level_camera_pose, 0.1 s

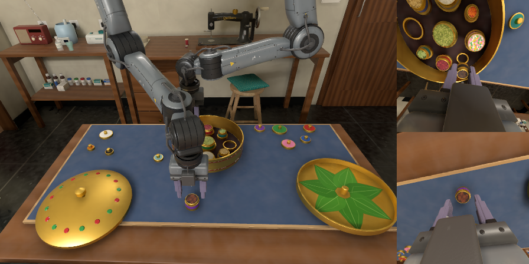R -35 526 418, 0 100 0, -100 0 5, 54. L -40 495 737, 0 100 0, -100 0 4, 28. Base. Camera 596, -2 60 80, 100 3 0
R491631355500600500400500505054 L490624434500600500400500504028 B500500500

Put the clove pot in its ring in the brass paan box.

R491633355 L490629434500600500400500504000
